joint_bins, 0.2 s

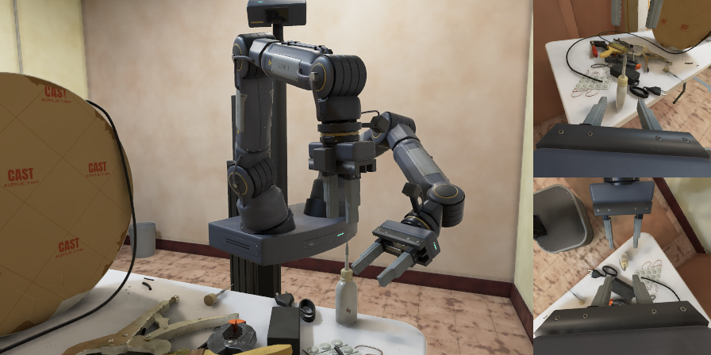R joints -4 24 -24 79 -7 73 84, 489 -371 190, 1 5 -100, 98 -19 0, 36. L joints -31 80 -2 50 58 56 72, 509 -310 76, -22 -87 -45, -97 24 0, 54. Torso joints 401. Camera 844 -870 326, -73 67 -12, 68 73 -2

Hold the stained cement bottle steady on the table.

124 132 128 128 121 126 128 83 127 135 127 118 125 132 131 125 128
